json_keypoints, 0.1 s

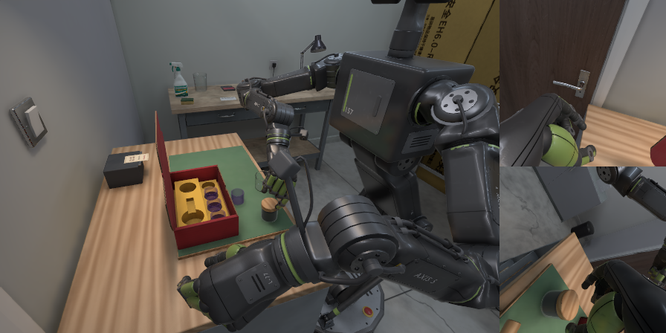R 403 83 86, 42 4 -91, -12 99 -1, 37, tips 15 11 124, 15 82 125, 6 43 74, -10 41 66, -21 39 60. L 620 311 184, 35 -66 -67, -88 -47 0, 14, tips 15 -26 124, 15 -67 125, 6 -44 75, -10 -40 66, -21 -39 59. Base. Camera 622 529 502, -27 -79 -54, -95 32 2
{"right": {"points": [353.5, 77.8, 194.8, 407.0, 54.9, 86.1, 400.0, 111.3, 85.6], "thumb": [14.6, 11.1, 124.0], "index": [15.0, 82.4, 125.0], "middle": [6.3, 43.4, 74.2], "ring": [-9.9, 40.6, 65.8], "little": [-21.2, 39.0, 59.8]}, "left": {"points": [578.3, 389.9, 263.9, 605.3, 303.2, 183.7, 635.3, 319.3, 183.6], "thumb": [14.9, -26.4, 124.5], "index": [14.9, -67.4, 125.3], "middle": [6.4, -43.6, 74.9], "ring": [-10.0, -39.8, 66.2], "little": [-21.0, -39.4, 59.2]}, "base": [0.0, 0.0, 0.000]}

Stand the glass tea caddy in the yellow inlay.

{"right": {"points": [353.8, 77.1, 181.3, 407.3, 54.0, 72.6, 400.4, 111.0, 72.2], "thumb": [14.7, 10.6, 124.0], "index": [15.1, 82.7, 125.0], "middle": [6.4, 43.5, 74.0], "ring": [-9.9, 40.7, 65.9], "little": [-20.9, 38.9, 59.8]}, "left": {"points": [578.2, 390.0, 263.9, 605.0, 303.2, 183.7, 635.5, 319.5, 183.6], "thumb": [15.3, -26.6, 125.1], "index": [14.7, -67.7, 125.3], "middle": [6.3, -43.5, 74.9], "ring": [-10.1, -39.9, 65.9], "little": [-20.7, -39.4, 59.3]}}
